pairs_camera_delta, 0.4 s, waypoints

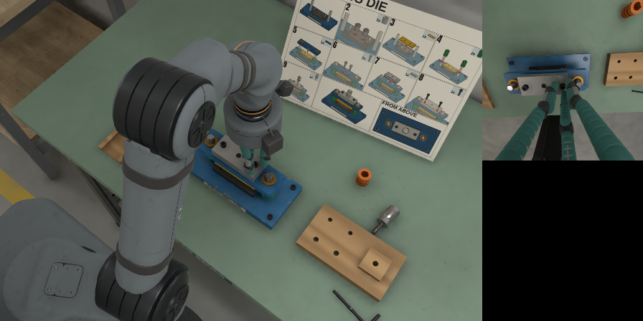R 28 4 958, 4 48 88, 100 -5 -2, 20. Camera 970, -4 -48 -88

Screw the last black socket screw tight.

position x=+0 y=+0 z=+0 rotation rx=-2.3 ry=-25.7 rz=-47.8
